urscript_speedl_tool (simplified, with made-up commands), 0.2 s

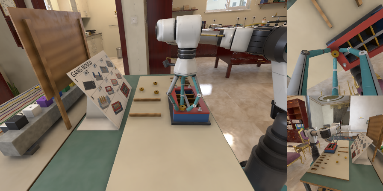R 140 327 493, 0 100 0, 94 0 34, 36, tips 0 -25 199, 21 12 199, -21 12 199. Base. Camera 417, -3 47 88, 100 6 0

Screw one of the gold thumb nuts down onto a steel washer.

speedl(in_tool([0.000, -0.001, 0.001, 0.03, -0.01, -1.94]), a=5)
rq_move(202)
set_thumb([0.000, 0.000, 0.000])
set_index([0.000, 0.000, 0.000])
set_middle([0.000, 0.000, 0.000])
set_base([0.000, 0.000, 0.00])
